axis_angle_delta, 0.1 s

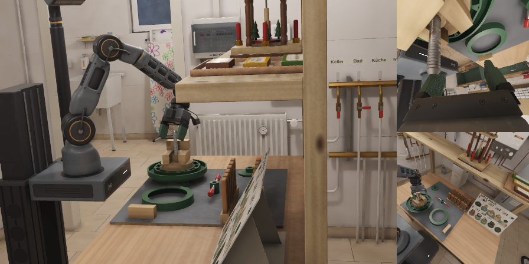R 375 135 206, -22 -47 -86, 88 -47 3, 82. Base. Camera 875 -1728 657, -20 95 -22, 98 19 -6

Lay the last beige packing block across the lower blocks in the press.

position: 0.0 -4.8 -1.8; rotation: 0.17 -0.24 -0.96 9.7; gripper: 5.0
base: 0.0 0.0 0.0
